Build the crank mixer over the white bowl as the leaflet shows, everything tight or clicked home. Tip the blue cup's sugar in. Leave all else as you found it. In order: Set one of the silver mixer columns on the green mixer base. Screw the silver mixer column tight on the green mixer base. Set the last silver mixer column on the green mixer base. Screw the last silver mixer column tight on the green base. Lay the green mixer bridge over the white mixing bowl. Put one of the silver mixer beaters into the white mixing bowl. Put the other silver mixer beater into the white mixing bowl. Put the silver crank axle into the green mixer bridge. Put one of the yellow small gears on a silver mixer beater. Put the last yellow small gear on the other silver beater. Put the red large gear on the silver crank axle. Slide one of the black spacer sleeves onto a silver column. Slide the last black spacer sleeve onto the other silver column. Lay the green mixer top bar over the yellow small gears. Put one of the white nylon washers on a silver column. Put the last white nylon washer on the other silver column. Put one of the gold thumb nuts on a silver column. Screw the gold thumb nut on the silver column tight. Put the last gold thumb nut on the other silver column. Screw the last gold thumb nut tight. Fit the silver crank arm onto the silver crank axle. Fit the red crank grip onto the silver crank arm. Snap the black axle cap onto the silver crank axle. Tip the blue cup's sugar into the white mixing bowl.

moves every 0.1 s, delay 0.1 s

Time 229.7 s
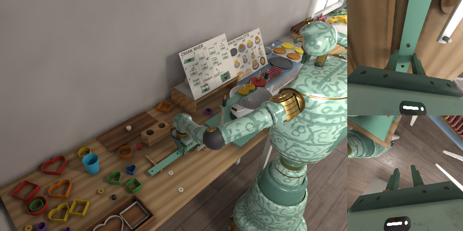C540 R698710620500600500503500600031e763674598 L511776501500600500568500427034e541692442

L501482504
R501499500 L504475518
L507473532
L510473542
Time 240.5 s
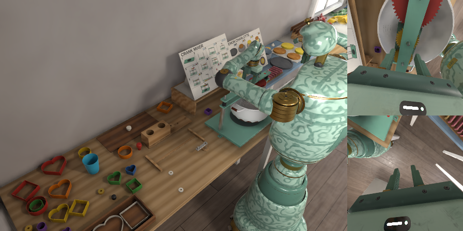C540 R698710620500600500503500600031e763675598 L606719581499600499568500427052e561676527

L471483471500505500500
L465492464500506500500
L463496461499506500500
L462496460499506500500
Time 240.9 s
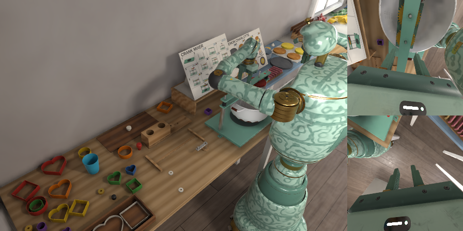C540 R698710620500600500503500600031e763675598 L595711569499600500562501422049e550672515

L462496460499507500500e475499453
L462497460499507500496
L462498460499507500500
L462500461499507500500
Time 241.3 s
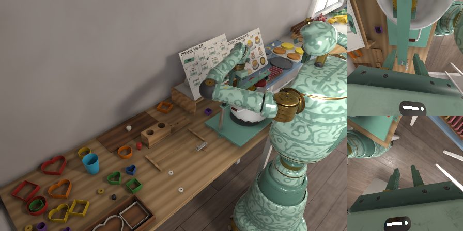C540 R698710620500600500503500600031e763675598 L581709554499600500555501416044e538671494

L463506461499507500500
L464512462499506500500
L465519464499506500500
L467525466499506500497
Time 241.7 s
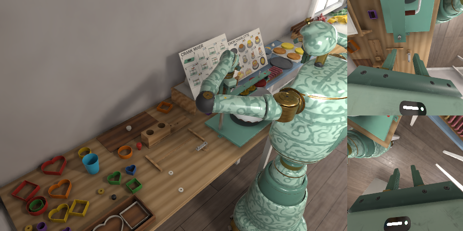C540 R698709620500600500503500600031e763675598 L564711537500600500546500411045e534671470

L468528467499506500500
L469529467500506501500
L469529466500505501500
L468528466500505500500
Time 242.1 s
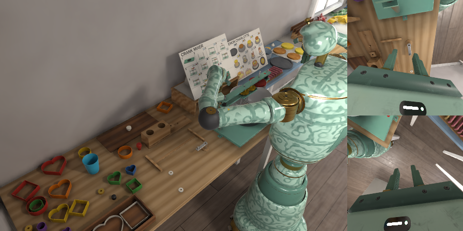C540 R698709620500600500503500600031e763675598 L548724520500600500537500407042e537675449

L468528467500506500500
L469528467500506501500
L469528467500505501500
L469527467500505500500
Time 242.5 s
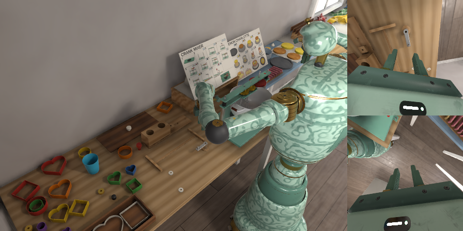C540 R698709620500600500503500600031e763675598 L536735507500600500529500404042e543677433

L469527467499506500500
L468528467499506500500
L468528468500505500500
L468528467500505501500
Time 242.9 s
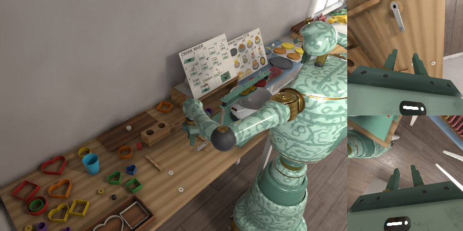C540 R698709620500600500503500600031e763675598 L520749491501600500520499402042e547677426

L469528467500506501500
L469528468500506501500
L471526470500505500500
L474523473500504500500
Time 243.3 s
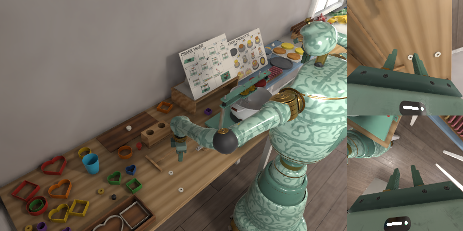C540 R698709620500600500503500600031e763675598 L506762476500600500511500401042e548678424

L481516481500503501500
L488510489500502501500
L495504496
L499501499
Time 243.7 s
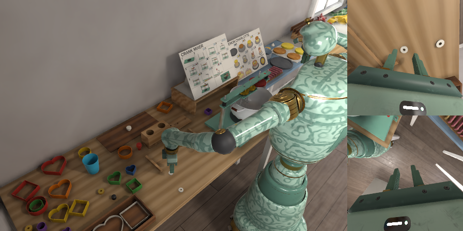C540 R698709620500600500503500600031e763675598 L498770467500600500506500400042e547681427

hold
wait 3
L500499501
hold
hold
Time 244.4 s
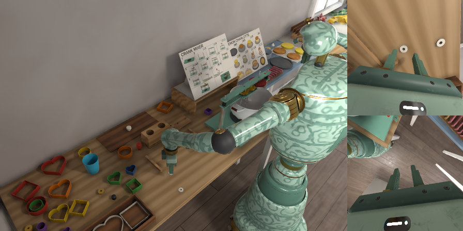C540 R698709620500600500503500600031e763675598 L497770466500600500506500400042e547681427

L500500500
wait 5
L500507502500500500497
L499515503
L499518502
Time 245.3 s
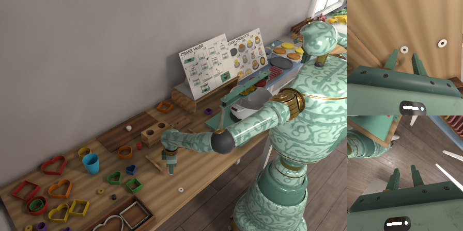C540 R698709620500600500503500600031e763675598 L497773467500600500506500400039e546681427

L500517501
L500513500
L501510500
L500505499
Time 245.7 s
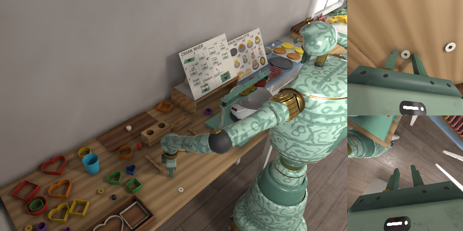C540 R698709620500600500503500600031e763675598 L497779468500600500506500400039e545685431

hold
L500501499500501500461
hold
L500501500500500500500
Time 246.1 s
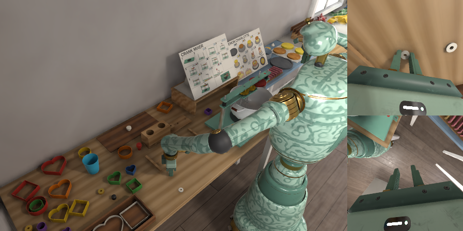C540 R698709620500600500503500600031e763675598 L497780467500600500505500400021e545685431

hold
hold
hold
L500491501
L500481501
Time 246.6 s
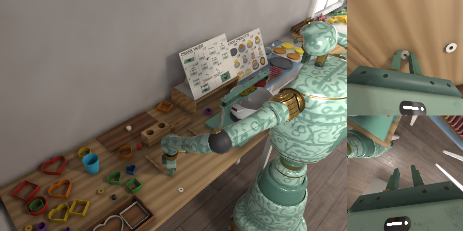C540 R698709620500600500503500600031e763675598 L497780467500600500505500400021e545685431

L500471499
L500465500
L500470500
L500481500
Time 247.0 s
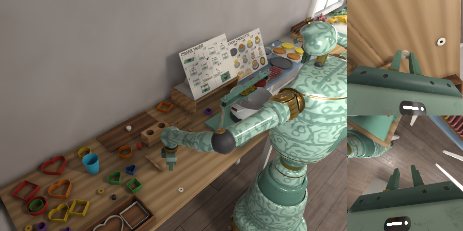C540 R698709620500600500503500600031e763675598 L497767467499600500505500400021e547681427

L500491500
L500497500
hold
hold
hold
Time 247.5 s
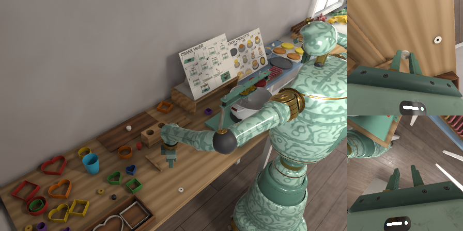C540 R698709620500600500503500600031e763675598 L497763468500600500505500400021e548679425

B499496500
B496489500
B493482499
B491475499
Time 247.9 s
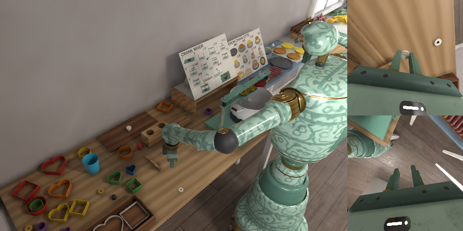C540 R700709621500600500503500600031e765675599 L499764469500600500505500400021e550679426

B488469499
B486464499
B485461499
B484458499
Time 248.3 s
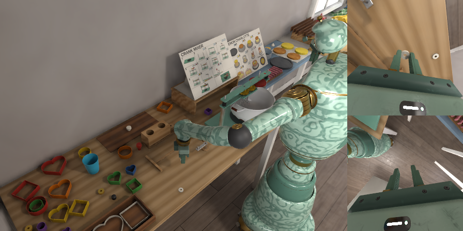C540 R713709626500600500503500600031e779675604 L512764475500600500505500400021e563679432

B484457498
B484457498
B485458499
B486462499
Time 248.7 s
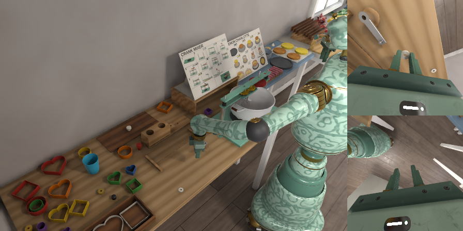C540 R735709635500600500504500600031e798675612 L533763484500600500505500400021e581679440

B487466499
B489471499
B491478499
B494485499
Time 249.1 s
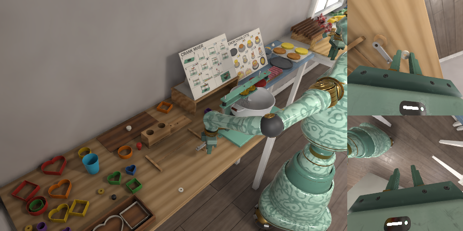C540 R748710640500600500504500600031e813675618 L545763490500600500504500400021e595679447

B497492500
hold
hold
hold
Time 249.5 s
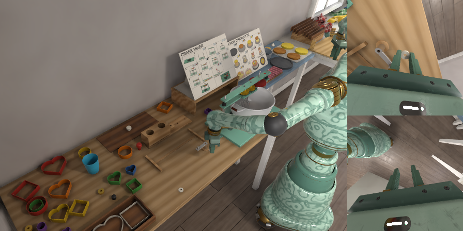C540 R752709642500600500504500600031e817675619 L549763492500600500504500400021e600679449

hold
L501498501
L504494506
L509487512
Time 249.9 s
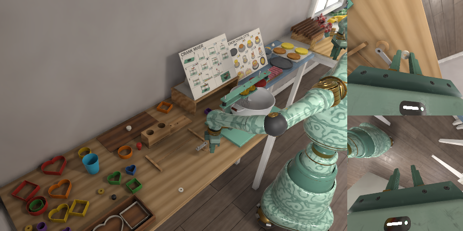C540 R752709642500600500504500600031e817675619 L550763492500600500504500400021e600679449

L516478521
L521471528
L524468532500501500500
L525466534
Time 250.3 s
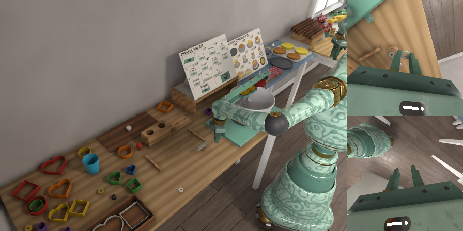C540 R752709642500600500504500600031e817675619 L557752502499600500504500400021e600677448

L525466534
L525465534
L526465535500501499500
L526465535
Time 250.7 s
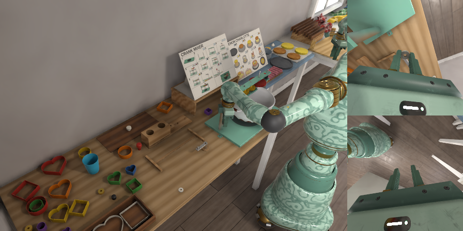C540 R752709642500600500504500600031e817675619 L568737517499600500503500400021e598676451

L525466535
L525466535
L526466535500501499500
L526468536
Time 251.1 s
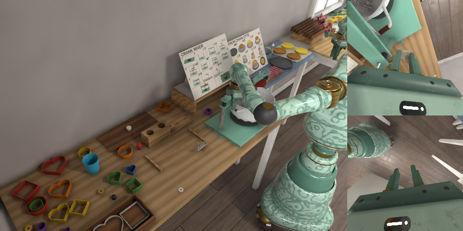C540 R752709642500600500504500600031e817675619 L579722533500600500502500400021e593675461

L528476538
L531484541501501500500
L532489543
L532490543
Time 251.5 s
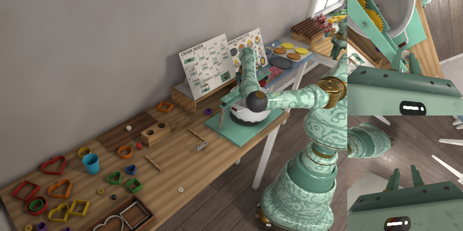C540 R752709642500600500504500600031e817675619 L592712551500600500501500400021e588673478

L532490544500501500500
L532490543
L532489543501501500500
L532490543
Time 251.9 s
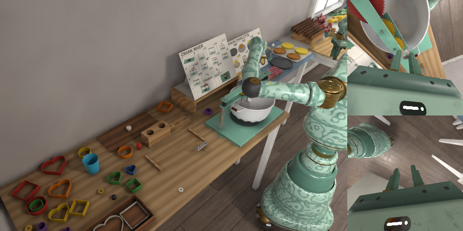C540 R752709642500600500504500600031e817675619 L604708568499600499500499400021e587671500

L533490543501501499500
L532491544
L532494544501501500500
L532498544
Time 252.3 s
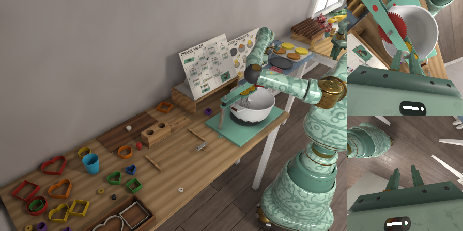C540 R752709642500600500504500600031e817675619 L620704590500600499499499400021e593667522

L532500544501501500500e528499543
L531502543e531502541
L528510538502501500500e529507535
L523518531502501500500
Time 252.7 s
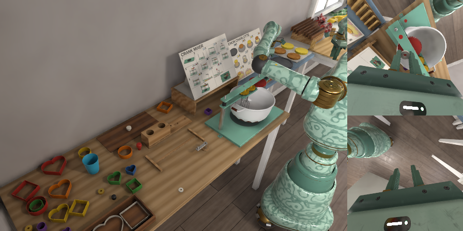C540 R752709642500600500504500600031e817674619 L634704609500600499497499400021e606665542

L515518521
L508514512
L503508505
hold
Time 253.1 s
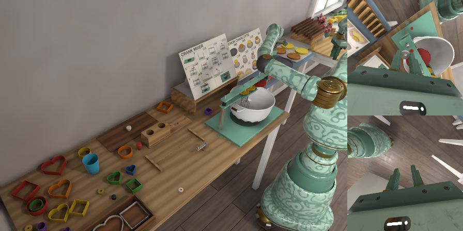C540 R752709642500600500504500600031e817675619 L640711617500600500497500400021e614669551

L499500500
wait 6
L500499499
hold
hold
hold
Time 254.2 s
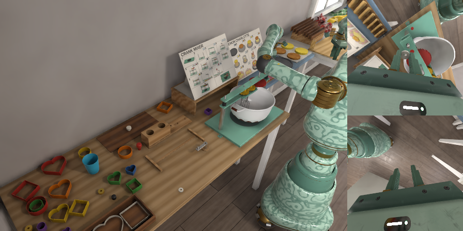C540 R752709642500600500504500600031e817675619 L640711617500600500497500400021e614670551

L506500497
L512501495
L511504495
L506506497
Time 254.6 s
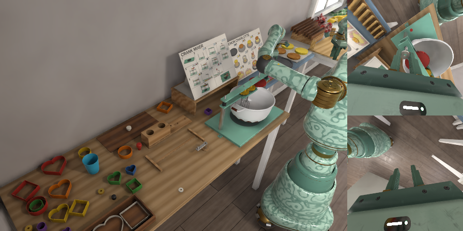C540 R752709642500600500504500600031e817675619 L643712616500600500497500400021e614670551

L502505499
hold
hold
L501499499
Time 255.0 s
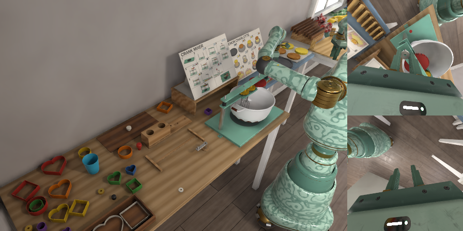C540 R752709642500600500504500600031e817675619 L644714616500600500497500400021e614672551

hold
hold
L500500499
L500503499
L501505500
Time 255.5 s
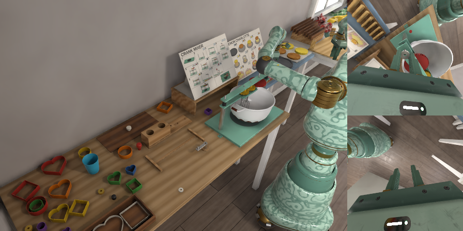C540 R752709642500600500504500600031e817675619 L644714616500600500497500400021e614672551

L501504500
hold
hold
L500499499
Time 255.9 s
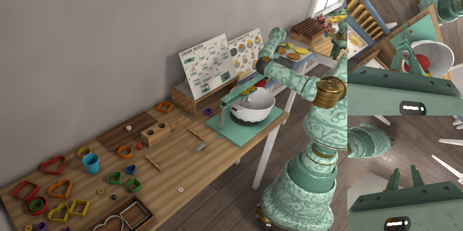C540 R752709642500600500504500600031e817675619 L644715616500600500497500400021e614673551

L500500499
L501504499
L501509499
L501511499
L501509499
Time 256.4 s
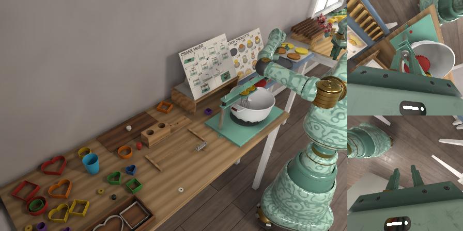C540 R752709642500600500504500600031e817675619 L644718616500600500497500400021e614674551

L501504499
hold
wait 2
L501499499500500500521
hold
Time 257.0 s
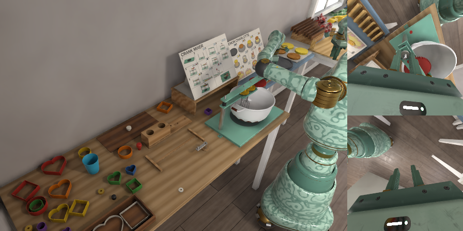C540 R752709642500600500504500600031e817675619 L644720616500600500497500400021e614675551

hold
L500499500
L500498500
L500490500
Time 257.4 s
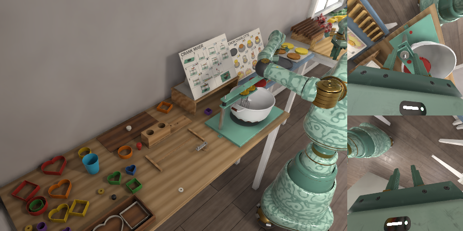C540 R752709642500600500504500600031e817675619 L644719616500600500497500400042e614675551

L500481499e500490500
L497474493500501500500e497487498
L494473486
L488477472500502500500
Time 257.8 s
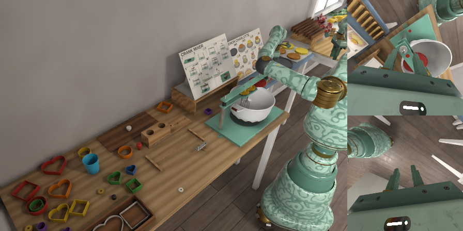C540 R752709642500600500504500600031e817675619 L644711614500600500496500400042e613671550

L482484459500504500500
L479488453499504500500
L479492451499504500500
L479499451499504500500e473505458
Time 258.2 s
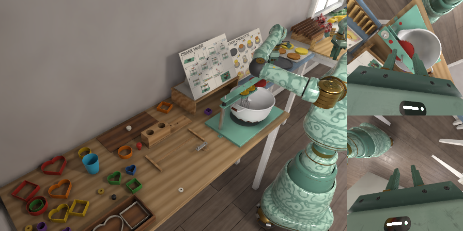C540 R752709642500600500504500600031e817674619 L636704596500600501491501400042e602667538

L479507452499504500500e476511457
L480516454499504500500
L481523456499504499500
L482527457499503499500
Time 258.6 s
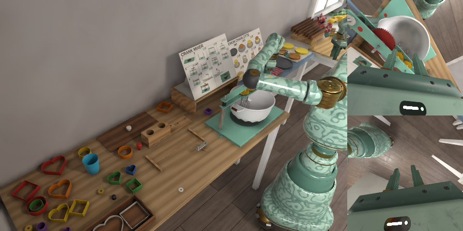C540 R752709642500600500504500600031e817675619 L628707578499600501485501401042e591671518

L482527457498503500500
L482526456499504500500
L482526457499504500500
L482526457499503500500
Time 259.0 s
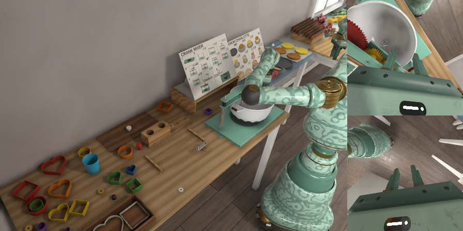C540 R752709642500600500504500600031e817675619 L619720556500600501479501402042e587677495

L482526457499503500500
L482526457499504500500
L481526457500504500500
L482527458500503501500
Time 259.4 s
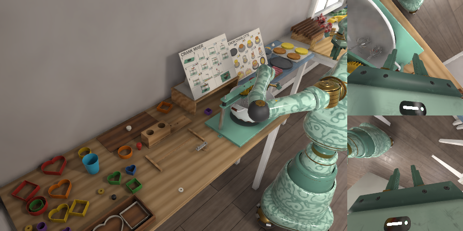C540 R752709642500600500504500600031e817675619 L611732537500600500474500404042e590680471

L483529459499503501500
L483530460499503500500
L483531460500503500500
L483531460500503500500
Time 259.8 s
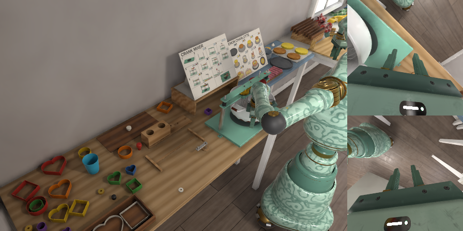C540 R752709642500600500504500600031e817675619 L603746519500600500469500405042e599678450

L483530461500503500500
L484527464500503500500
L487524468500503501500
L490518476500502501500
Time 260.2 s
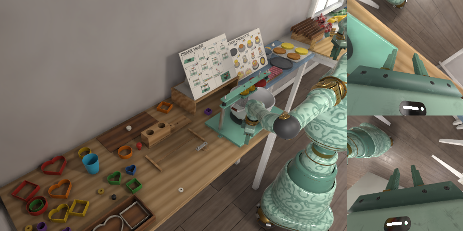C540 R752709642500600500504500600031e817675619 L596759503500600500464500407042e607673439

L494511485500501500500
L497505492
hold
hold
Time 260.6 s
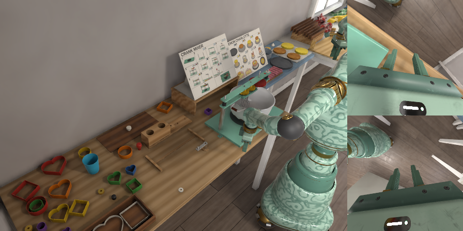C540 R752709642500600500504500600031e817675619 L594763497500600500463500407042e609671436

L500500501
hold
B501504500
B502510500
B503518500
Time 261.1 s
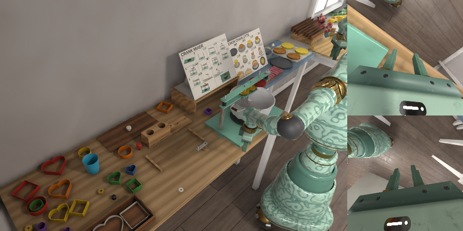C540 R751710641500600499504501600031e817675619 L593763497500600500463500407042e609671436

B504525500
B505532499
B506538499
B507544499
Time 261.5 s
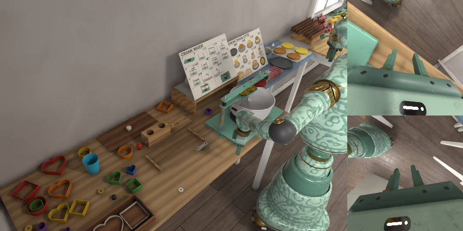C540 R741710634500600500504500600031e808675613 L583763490500600500463500407042e599671430

B508548499
B509552499
B509556500
B510558500
